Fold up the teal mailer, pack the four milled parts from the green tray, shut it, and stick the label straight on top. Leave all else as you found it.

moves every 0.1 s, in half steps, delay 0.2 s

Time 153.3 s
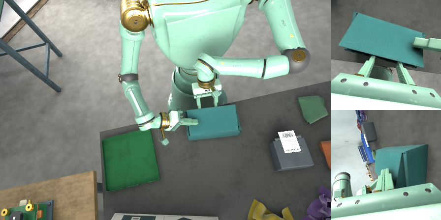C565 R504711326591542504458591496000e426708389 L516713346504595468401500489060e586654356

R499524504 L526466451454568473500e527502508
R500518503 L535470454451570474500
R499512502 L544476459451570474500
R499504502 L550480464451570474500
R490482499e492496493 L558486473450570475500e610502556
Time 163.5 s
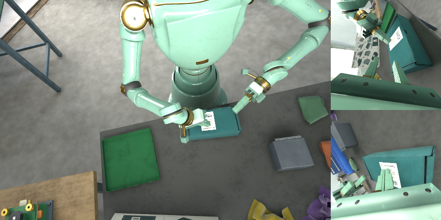C565 R516715326564577503423564496000e432701371 L544705334426534442525594523040e637677415

R500514503 L543488469502518489500
R500514500 L536488473502516489500
R500510500 L519492487502510494500
hold
hold
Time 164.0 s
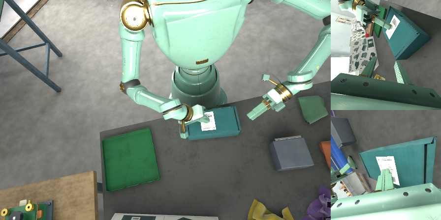C565 R516717330564576503424564496000e431703374 L556702325423545455540589520050e640665408

R500506500
R500496500
R501488508
R498486533e491504511
R498496548e489510525
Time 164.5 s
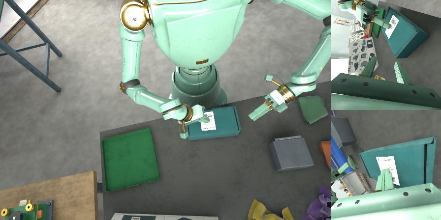C565 R516717330564577503424564496000e431702374 L557702325422545457540589521050e640665407

R498512533e495512524
R499522510
hold
R500508500
hold
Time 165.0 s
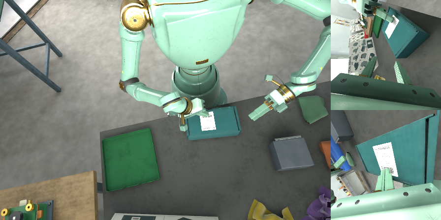C565 R516717337564577503424564496000e429705378 L557702325422545457540589521050e640665407

R500504500
R500494500
R500486484
R502486433
R503496405e533480447
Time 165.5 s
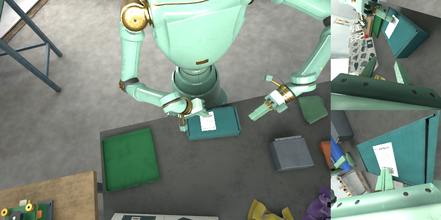C565 R516716336564577503423564496000e429704378 L557702325422545457540589521050e640665407

R503510439e527492475 L501500498
R502518483e511504502
R499512502499502502500
hold
hold
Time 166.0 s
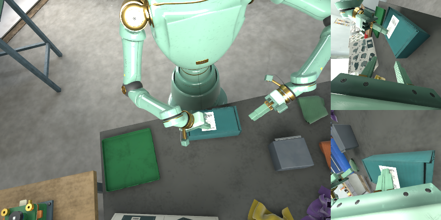C565 R516717323565576503424565496000e434701370 L557702325422545456540589520050e640665407

hold
hold
R499490502
R493472502502500501513
R465460504
R434460506500500500512
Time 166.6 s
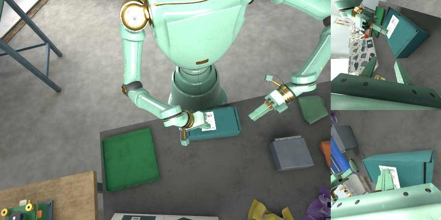C565 R516716323564577503423564496000e434701369 L557702325422545457540589521050e640665407

R420462507e434476509
R418462508500500500512e434474512
R418462508e431468512
R420464507502498501513e433464513
R425466507e442464515
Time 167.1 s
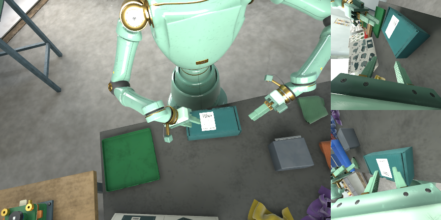C565 R500705324564577502423564496037e419695370 L557702325422545457540589521050e640665407

R438470507
R458480506
R475488502
R489494501
R496498502
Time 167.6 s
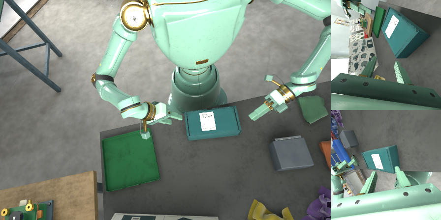C565 R482697326564577502423564496050e404686374 L557702325422545457540589521050e640665407

R499498502
hold
hold
hold
hold
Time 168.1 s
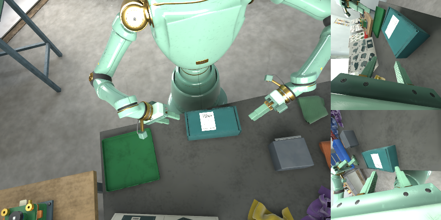C565 R480696326564577503423564496050e403685374 L557702325422545457540589521050e640665407

hold
hold
hold
hold
hold
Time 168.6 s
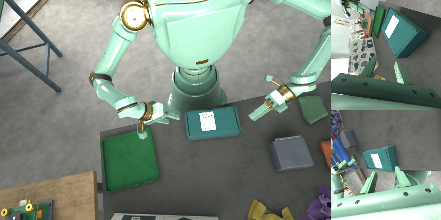C565 R480696326564577503423564496050e403685374 L557702325422545457540589521050e640665407

done
